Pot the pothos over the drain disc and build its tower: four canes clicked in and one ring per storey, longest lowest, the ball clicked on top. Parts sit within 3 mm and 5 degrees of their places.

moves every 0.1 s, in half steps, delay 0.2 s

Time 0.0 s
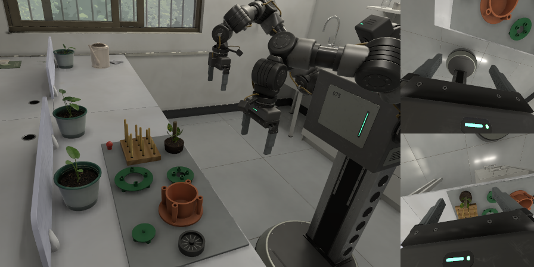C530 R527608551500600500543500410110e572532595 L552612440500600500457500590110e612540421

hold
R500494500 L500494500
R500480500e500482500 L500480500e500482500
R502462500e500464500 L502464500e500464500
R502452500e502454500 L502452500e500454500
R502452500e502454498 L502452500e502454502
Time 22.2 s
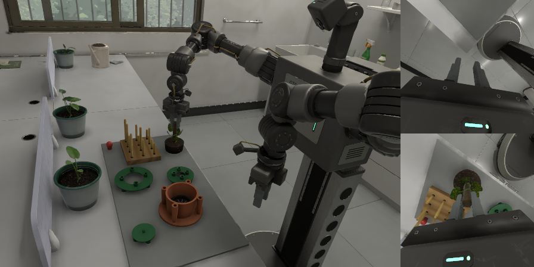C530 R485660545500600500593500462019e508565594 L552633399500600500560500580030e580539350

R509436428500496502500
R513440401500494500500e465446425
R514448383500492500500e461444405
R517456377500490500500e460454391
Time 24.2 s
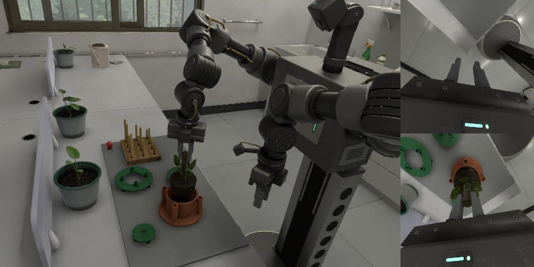C530 R499634443500600501599500487019e502543502 L552633399500600500560500580030e580539351

R500502500
hold
hold
hold
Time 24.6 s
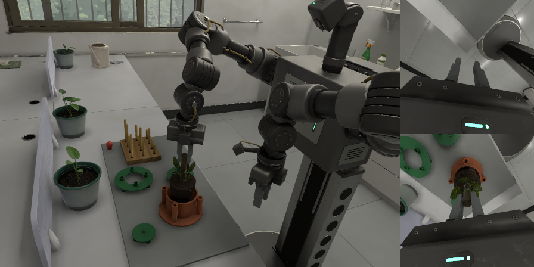C530 R498635443500600500599500487019e502545502 L552633399500600500560500580030e580539351

hold
hold
R500514502
R500530502
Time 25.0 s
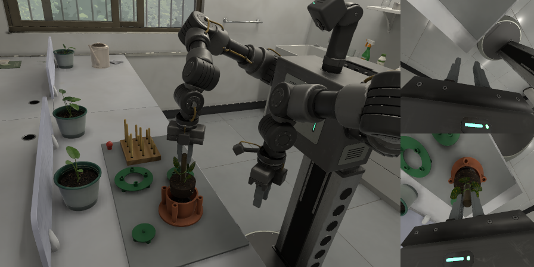C530 R498635444500600500599500487019e502545502 L552633399500600500560500580030e580539350

R500550502500498498500
R500560500
R502554500
R502538500
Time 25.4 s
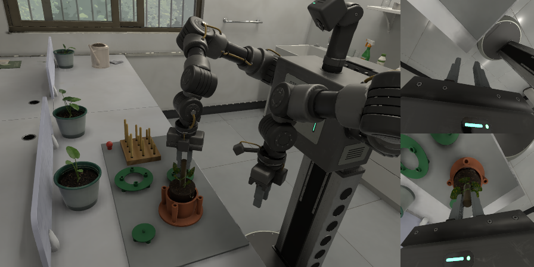C530 R498643444500600500599500488019e500549501 L552633399500600500560500580030e580539350

R502522500
R500512500
R500504500
hold
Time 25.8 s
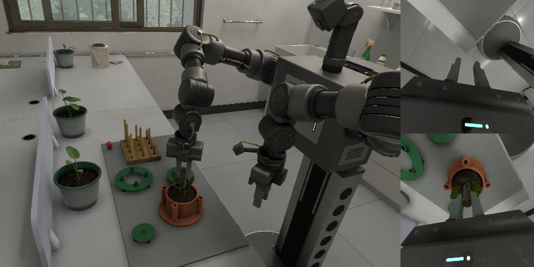C530 R498651444500600500599500488019e498556500 L552633399500600500560500580030e580539350

hold
R500504502500500500519
hold
hold
R500500500
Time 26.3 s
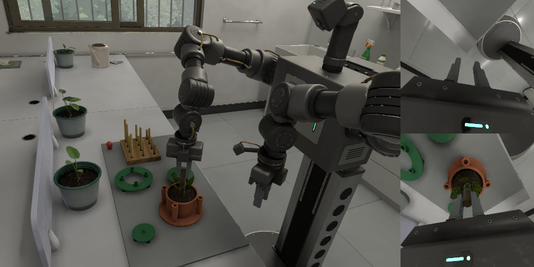C530 R498651444500600500599500488024e498556500 L552633399500600500560500580030e580539350

hold
hold
R500482500e504484502
R500462500e508470505
R500440500e511456509
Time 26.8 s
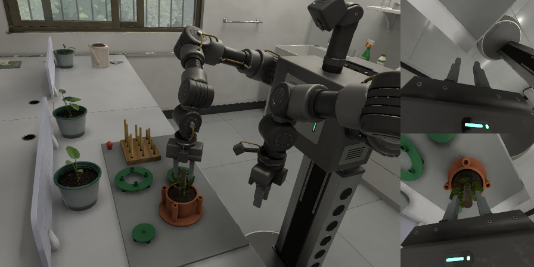C530 R498651444500600500599500488038e498556500 L552633399500600500560500580030e580539350

R498434506500500500496e513452515
R478450527
R456472553500500500496
R434490580
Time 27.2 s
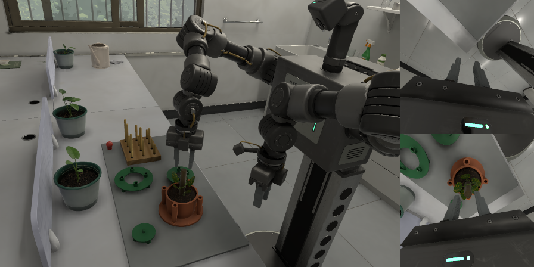C530 R498639445500600500599500488034e500548502 L552633399500600500560500580030e580539350

R421498597500500500496
R417504602
R417506602e486500581
R419508599e491502574
